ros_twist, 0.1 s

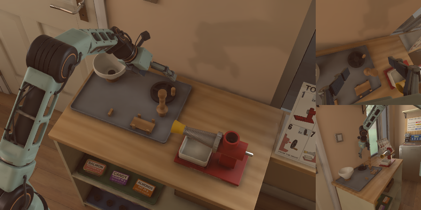R 678 158 200, 50 -22 -84, 28 -88 39, 130. Base. Camera 73 -529 1346, 37 43 -83, 75 -66 0

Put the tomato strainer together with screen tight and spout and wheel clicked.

twist: {linear: {x: 0.059, y: 0.025, z: -0.144}, angular: {x: 0.50, y: 0.49, z: 0.13}}
gripper: {position: 0.130}
cmd_vel: {linear: {x: 0.000, y: 0.000}, angular: {z: 0.00}}
